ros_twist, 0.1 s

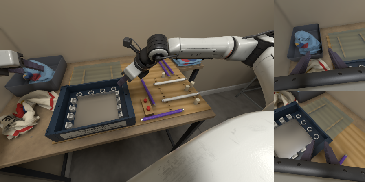R 528 -166 914, 53 29 -80, 47 -88 -1, 36. L 712 190 985, 68 -18 -71, -25 -97 0, 70. Base. Head -28 47. Camera 140 -38 1272, 60 -32 -73, -47 -88 0

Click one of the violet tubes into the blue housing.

right_twist: {linear: {x: -0.073, y: -0.223, z: -0.032}, angular: {x: 0.08, y: -0.11, z: -1.21}}
right_gripper: {position: 0.036}
left_twist: {linear: {x: 0.000, y: 0.000, z: 0.000}, angular: {x: 0.00, y: 0.00, z: 0.00}}
left_gripper: {position: 0.070}
cmd_vel: {linear: {x: 0.000, y: 0.000}, angular: {z: 0.00}}
head: {pan: 0.00, tilt: 0.00}
